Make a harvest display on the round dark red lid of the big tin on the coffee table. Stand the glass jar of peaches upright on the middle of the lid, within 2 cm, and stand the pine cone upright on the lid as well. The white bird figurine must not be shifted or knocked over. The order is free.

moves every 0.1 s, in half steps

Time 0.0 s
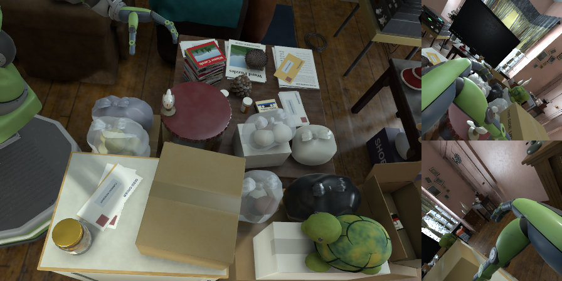C559 R402670264589533531534496406118t515472641i523610644m506610644e282589297 L476670430544526414410509457118t515527641i523390644m506390644e381583444

R497498501 L497498501
L499496487503504502500
L501494469509508504500
L504490440518516505500
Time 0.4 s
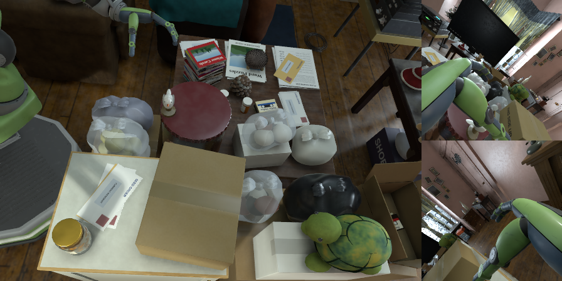C559 R402670264589533531534496406118t515472641i523610644m506610644e282589297 L477670427541529413409509460118t515527641i523390644m506390644e380583443

L508490416526524508500
L509486400532528509500
L508486390535530509500
L507484387536530507500
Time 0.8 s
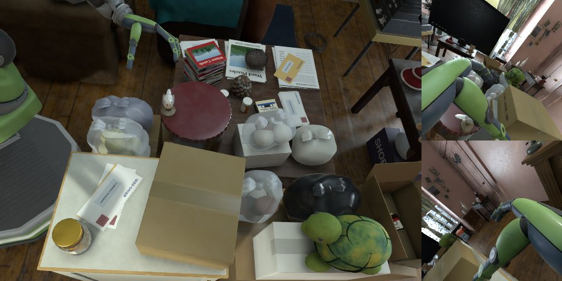C559 R402670264589533531534496406118t515472641i523610644m506610644e282589297 L477669410525547415403509477118t515527641i523390644m506390644e375581440

L507486387536532507500
L506486386537532505500
L505490384537532503500
L501492379536532500500
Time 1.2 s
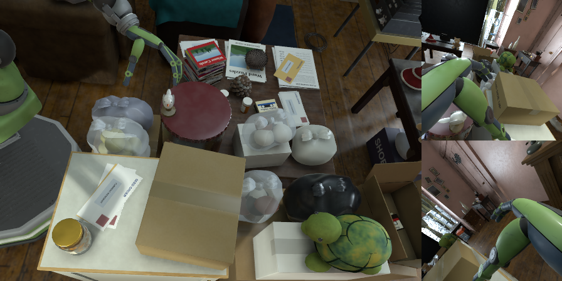C559 R402670264589533531534496406118t515472641i523610644m506610644e282589297 L478668390507565424400509499118t515527641i523390644m506390644e372581439

L499494375534532499500
L492496370533532498500
L487502367532534495500
L479508366529532495500
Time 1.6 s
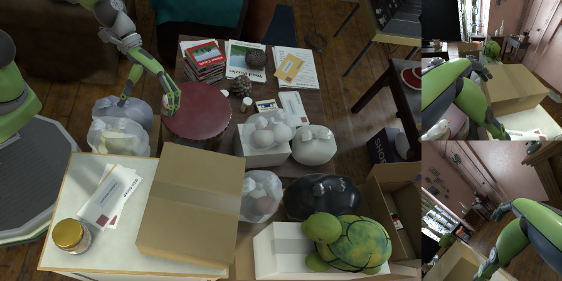C559 R402670264589533531534496406118t515472641i523610644m506610644e282589297 L476669368494579439402508520118t515527641i523390644m506390644e377581439

L474514370525530495500
L469516384519526493500
L469518405512520493500
L469518424508516496500
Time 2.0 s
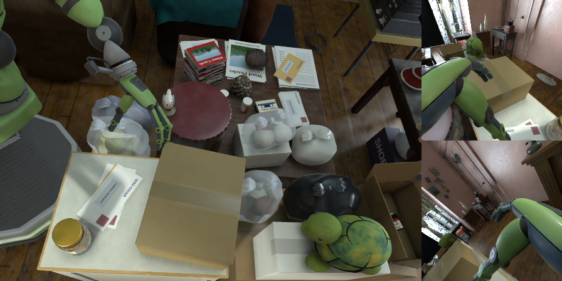C559 R402670264589533531534496406118t515472641i523610644m506610644e281589297 L471673349488585449407508535118t515527641i523390644m506390644e387584439

L469518434504512498500
L467520437501512498500
L465526441498510499500
L461530443498508499500
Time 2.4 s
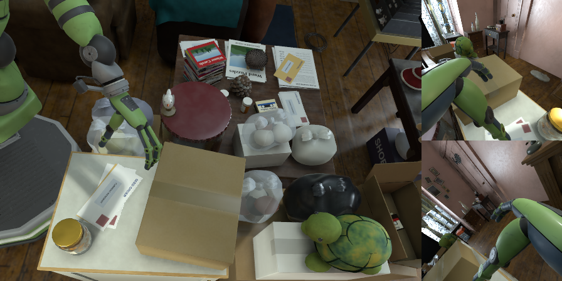C559 R402670264589533531534496406118t515472641i523610644m506610644e281589297 L465677338486586451409508542118t515527641i523390644m506390644e394586439

L455532444496508499500
L441544437492508502500
L426558431486506503500e555522486
L413568428481504504500e565528478
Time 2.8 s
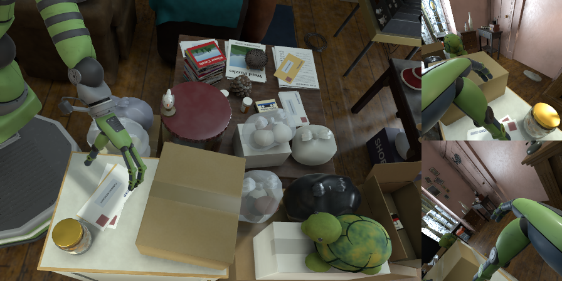C559 R402670264589533531534496406118t515472641i523610644m506610644e281589297 L455686327483583447411510545118t515527641i523390644m506390644e402589438

L407570426478504504500
L408570429478504504500
L414566434479504506500
L430554446483504503500
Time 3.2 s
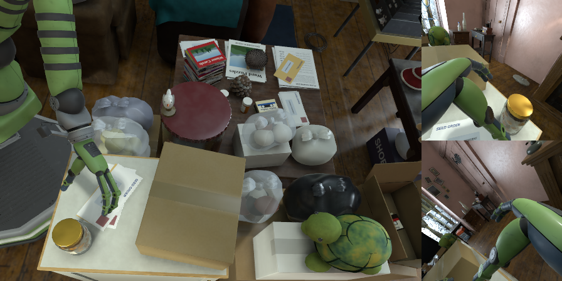C559 R402670264589533531534496406118t515472641i523610644m506610644e281589297 L440697314479575438412513545118t515528641i523390644m506390644e415596432

L447540460488502504500
L469522477
L485510490
hold
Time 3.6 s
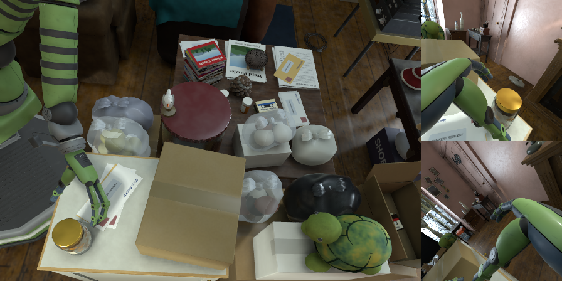C559 R402670264589533531534496406118t515472641i523610644m506610644e281589297 L435701310478573435412514545118t515528641i523390644m506390644e422601428

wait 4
L499496502
hold
hold
hold
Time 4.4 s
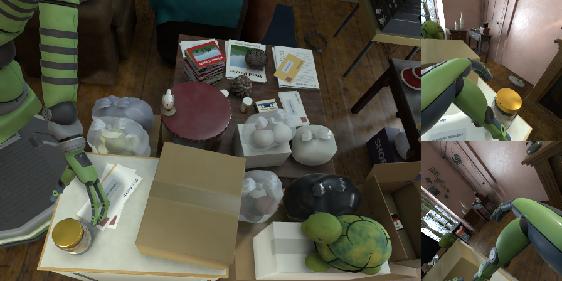C559 R402670264589533531534496406118t515472641i523610644m506610644e281589297 L435701310478573435412514545118t515528641i523390644m506390644e422601428

L495512489
L491526475
L487544458
L484554448498500499500t500498501i500503500m500503500
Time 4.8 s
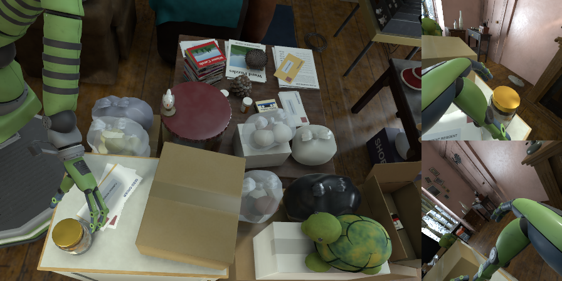C559 R402670264589533531534496406118t515472641i523610644m506610644e281589297 L433706305478573435412514545118t515527641i523390644m506390644e426604424

L482558447t500496502i500505500m500505500
L481554449i500505500m500505500
L484544458t500496501i500504500m500504500
L488534468t500494502i500504501m500502500
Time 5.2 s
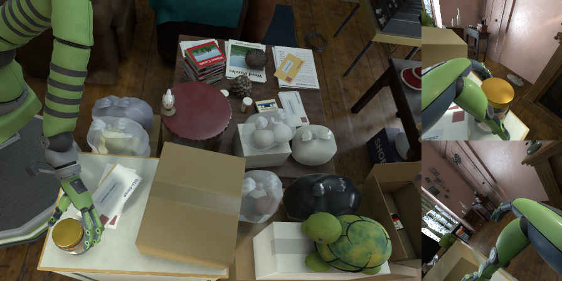C559 R402670264589533531534496406118t515472641i523610644m506610644e281589297 L431715297478572435412514545112t515523642i523396644m506396644e435613413

L493520481t500499500i500501500
Lt500498500i500501500m500502500
Lt500501499i500499499m500501500
hold
Lt500502500i500499500
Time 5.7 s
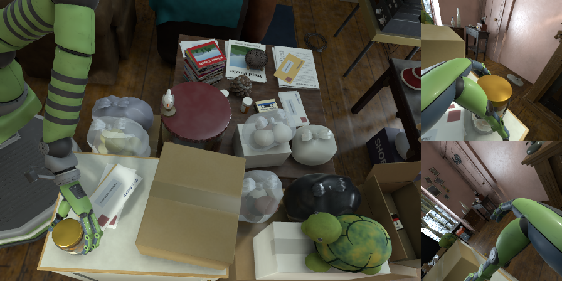C559 R402670264589533531534496406118t515472641i523610644m506610644e281589297 L430717295478572434412514545109t515521642i523397644m506397644e437616410

hold
Lt500500501
hold
hold
Lt500495500i500506500m500506500
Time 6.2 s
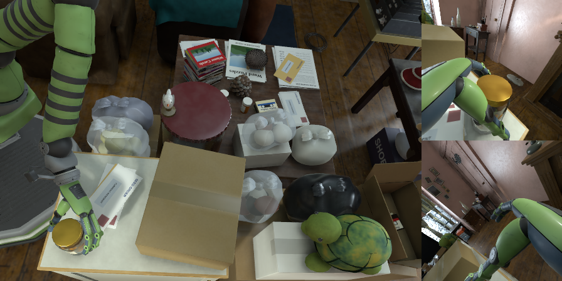C559 R402670264589533531534496406118t515472641i523610644m506610644e281589297 L430717295478572434412514545110t515521643i523396644m506397644e437616410

Lt500493502i500511500m500511500
Lt500491500i500512500m500512500
Lt500491499i500512500m500512500
Li500512500m500511500
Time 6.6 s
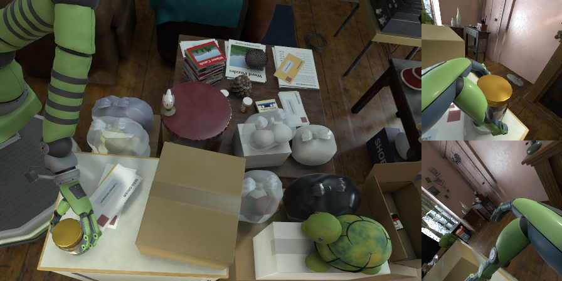C559 R402670264589533531534496406118t515472641i523610644m506610644e281589297 L430717295478572434412514545085t516511644i523410644m506411644e436616410

Lt499494500i500505500m500505500
Lt500492499i500500499m500499500
Lt501490504i500504499m500503499
Lt501484507i499515499m500511498
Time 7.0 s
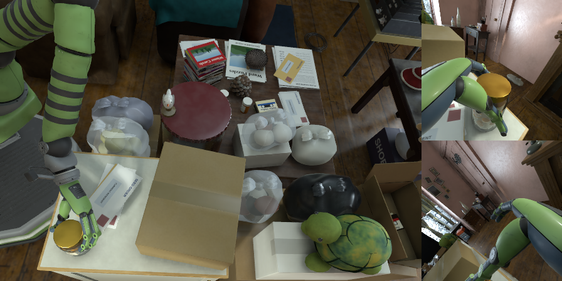C559 R402670264589533531534496406118t515472641i523610644m506610644e281589297 L430717295478572435412514545090t515513643i523409644m506408644e436616410

Lt501476507i498523497m500516497
R499498502 Lt500474505i498523497m500516498
hold
Li498522497m500515497
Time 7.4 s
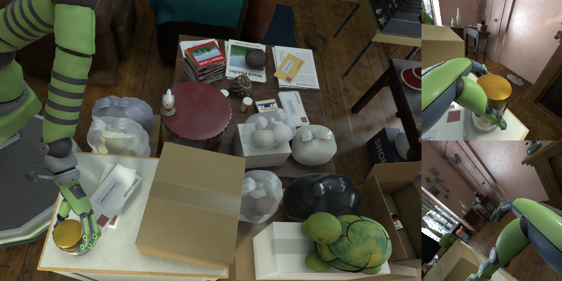C559 R402670264589533531534496406118t515472641i523610644m506610644e281589297 L430717295478572434412515545078t515506648i523414644m506412644e437616410

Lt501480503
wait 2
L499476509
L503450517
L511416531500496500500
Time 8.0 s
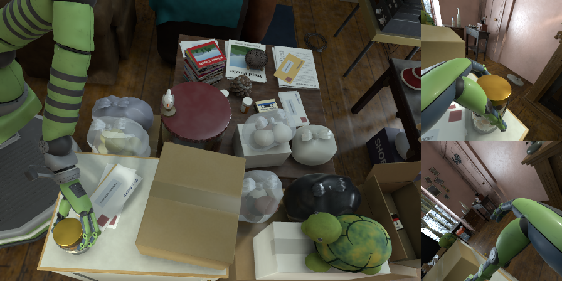C559 R402670264589533531534496406118t515472641i523610644m506610644e281589297 L430715296478572434412514545079t514508647i523414644m506412644e435614412

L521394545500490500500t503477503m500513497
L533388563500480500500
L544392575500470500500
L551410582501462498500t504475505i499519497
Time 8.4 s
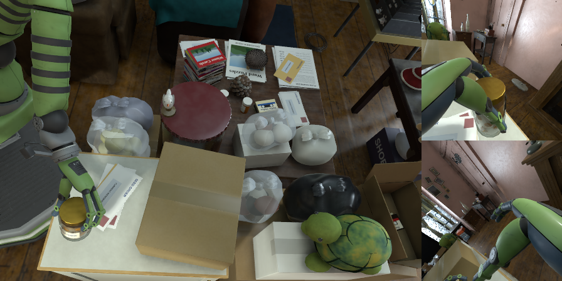C559 R402670264589533531534496406118t515472641i523610644m506610644e281589297 L436697305484572432408514536081t514510646i523415644m505412644e419598423

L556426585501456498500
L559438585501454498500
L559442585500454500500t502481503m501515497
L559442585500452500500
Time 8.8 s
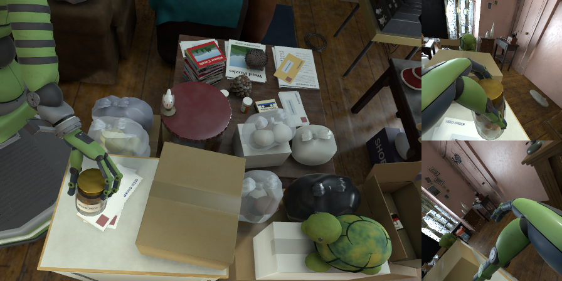C559 R402670264589533531534496406118t515472641i523610644m506610644e281589297 L447686319502572431402514511074t515505648i524418644m505412644e403589431

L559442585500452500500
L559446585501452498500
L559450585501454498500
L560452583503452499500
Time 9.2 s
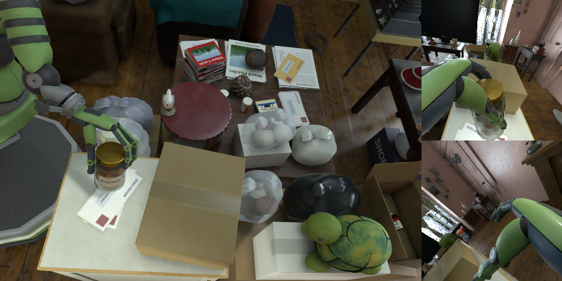C559 R402670264589533531534496406118t515472641i523610644m506610644e281589297 L458678334522572434402514483074t515505648i524419644m505413644e392585437

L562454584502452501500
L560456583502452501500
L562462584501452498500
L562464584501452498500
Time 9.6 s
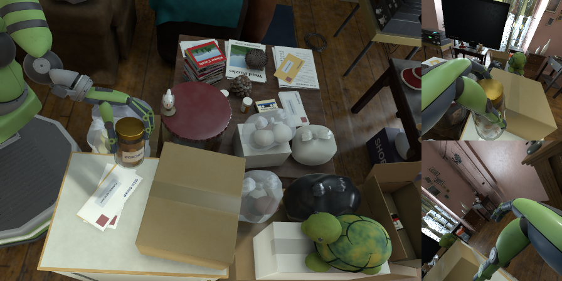C559 R402670264589533531534496406118t515472641i523610644m506610644e282589297 L470671349539572443411514456074t515505648i524419644m505413644e386583440

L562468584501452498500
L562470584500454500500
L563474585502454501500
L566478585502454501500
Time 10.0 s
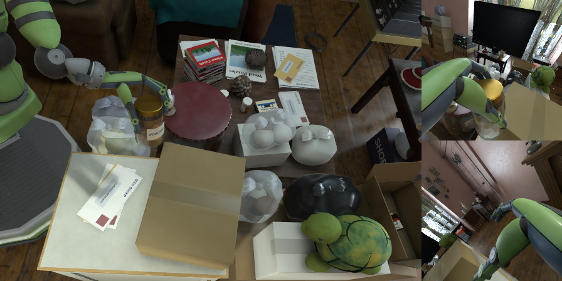C559 R402670264589533531534496406118t515472641i523610644m506610644e282589297 L482666364553572456426514434074t515505648i524419644m505413644e386584440

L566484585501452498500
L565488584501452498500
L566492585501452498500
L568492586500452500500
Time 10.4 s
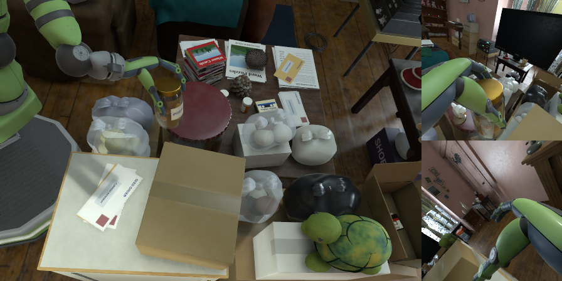C559 R402670264589533531534496406118t515472641i523610644m506610644e282589297 L495665379564572473448514416074t515505648i524419644m505413644e392585438

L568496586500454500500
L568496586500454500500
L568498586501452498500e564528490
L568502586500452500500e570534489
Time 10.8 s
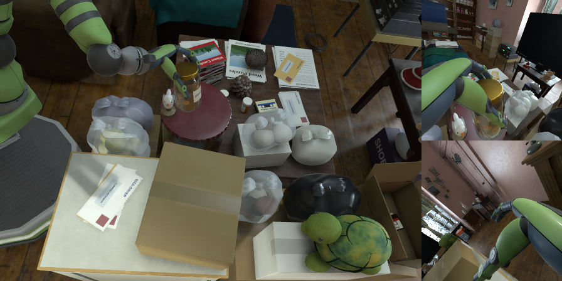C559 R402670264589533531534496406118t515472641i523610644m506610644e281589297 L507665395569572491473514405074t515505648i524419644m505413644e401588436

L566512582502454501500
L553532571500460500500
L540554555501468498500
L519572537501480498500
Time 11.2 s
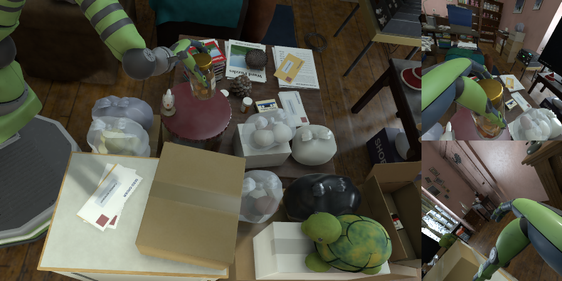C559 R402670264589533531534496406118t515472641i523610644m506610644e281589297 L518671409568572509498514401074t515505648i524419644m505413644e413595434

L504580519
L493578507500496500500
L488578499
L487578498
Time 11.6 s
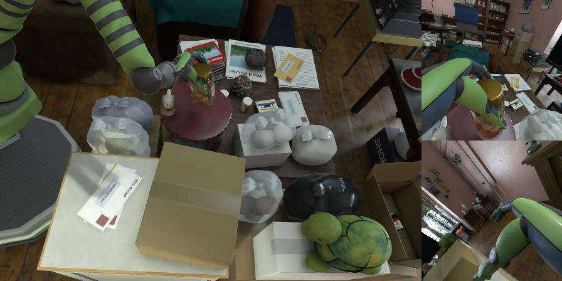C559 R402670264589533531534496406118t515472641i523610644m506610644e281589297 L518685411568572512503514401073t515505648i524419644m505413644e420600432

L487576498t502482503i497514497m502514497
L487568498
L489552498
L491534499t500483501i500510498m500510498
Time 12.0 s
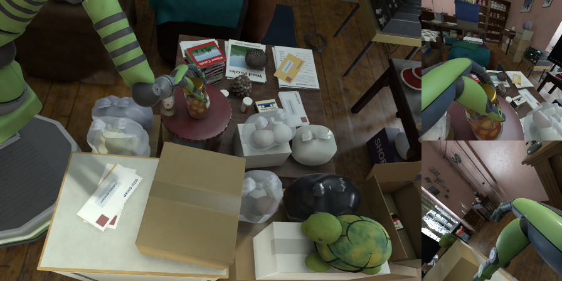C559 R402670264589533531534496406118t515472641i523610644m506610644e281589297 L517697411569572512503514401052t518493650i521431642m508421642e425604430

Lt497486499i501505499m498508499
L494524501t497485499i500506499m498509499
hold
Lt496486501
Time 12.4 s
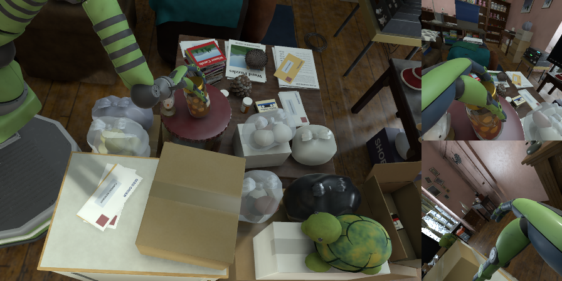C559 R402670264589533531534496406118t515472641i523610644m506610644e282589297 L517697411569571513503515401058t520494647i523428643m508415644e426604430

L496522502t496489501i499507498m498512498
L500516500501500506500t495497500i499503499m498509499
L505512496503500509500t495502499i499500500m498508499
L514510490507500514500t495505498i500498500m499507499
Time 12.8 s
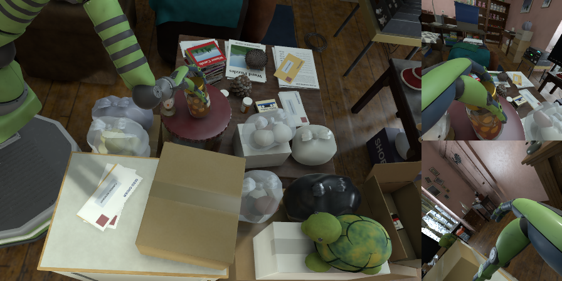C559 R402670264589533531534496406118t515472641i523610644m506610644e282589297 L517697410567573514502517401062t520498647i523427643m507415644e426605430

L519510486511500519500t495506498i500497500m499506499
L524512482515500524500t496505499i500496501m499504500
L525514481517500528500t497502500i500498501
L525516483517500528500t498494501i500501500
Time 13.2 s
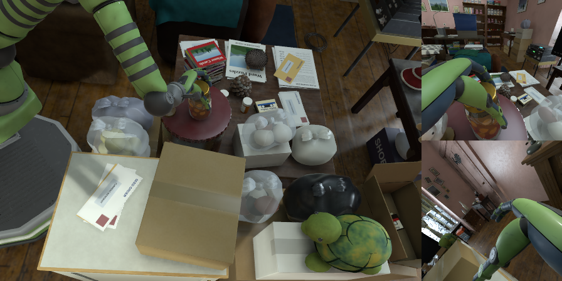C559 R402670264589533531534496406118t515472641i523610644m506610644e281589297 L521699408556580521500526403069t517505645i523423644m507417644e431609426

L523516484518500527500t499486503i500506499m499504500
L520510484514502522500t501478504i499511498m500507499
L516506487511502517500t499489502i499508498m500507498
L509506494t498509497i501489501m500499500
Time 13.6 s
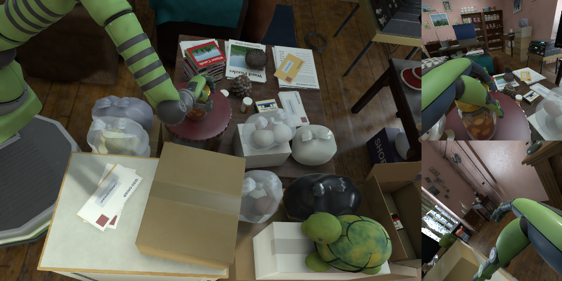C559 R402670264589533531534496406118t515472641i523610644m506610644e281589297 L525701406546585528495533406044t516487648i522433641m506423643e436615421

L502504497502500504500
Lm500495501
Lm500498500
Lt500502499i500499500
L506484506t500507498i500494500m500494500
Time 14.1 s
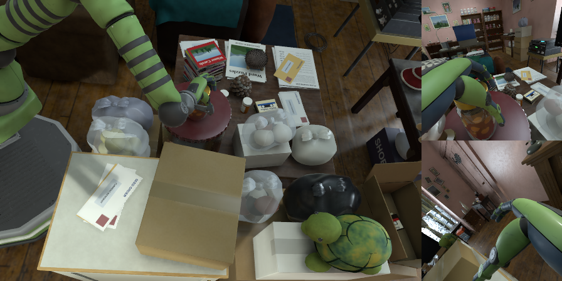C559 R402670264589533531534496406118t515472641i523610644m506610644e281589297 L525702405545585528495534406067t515500645i523419643m506418644e437616421

L519464515t500512498i500488500m500489500
L534440528t500514500i500484500m500484500
L547424538500502500500t500514500i500483500m500483500
L556430561497506501500t500517497i500484500m500483500
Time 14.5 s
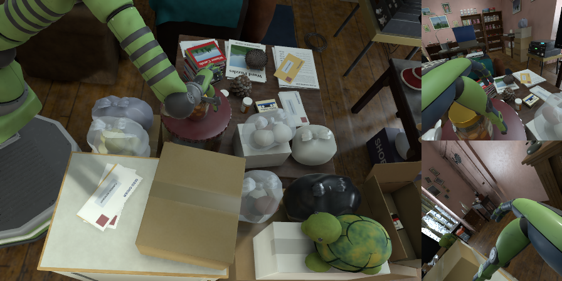C559 R402670264589533531534496406118t515472641i523610644m506610644e281589297 L530694409545585528495534406098t515514645i523401644m506401644e436614422

L560450583496510502500t500514496i500489500
L557482605495514504500
L554510615494516506500
L549532621491518506500
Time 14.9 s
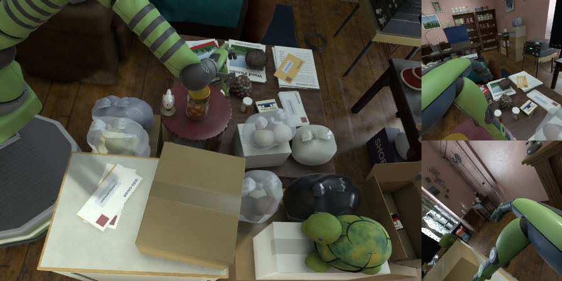C559 R402670264589533531534496406118t515472641i523610644m506610644e281589297 L540690425544587523487531406118t515527641i523390644m506390644e434612430

L546544622491520506500
L545554621493520507500
L542562614493520507500
L541570611493520507500e520538554
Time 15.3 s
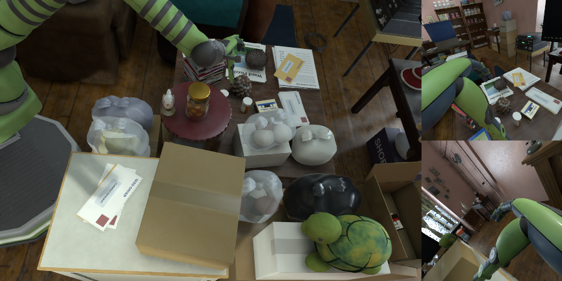C559 R402670264589533531534496406118t515472641i523610644m506610644e281589297 L548699445542590514475526407118t515528641i523390644m506390644e435615439

L539578608493520507500e522546553
L538584602496520507500e526554551
L537590596496520507500
L536592594496520507500
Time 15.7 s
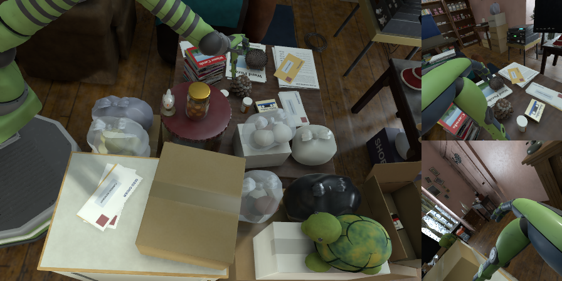C559 R402670264589533531534496406118t515472641i523610644m506610644e281589297 L555713462538592506463521409118t515528641i523390644m506390644e439623447

L536596591496520509500
L533600587496520509500
L533604584497518508500
L530608578498516506500
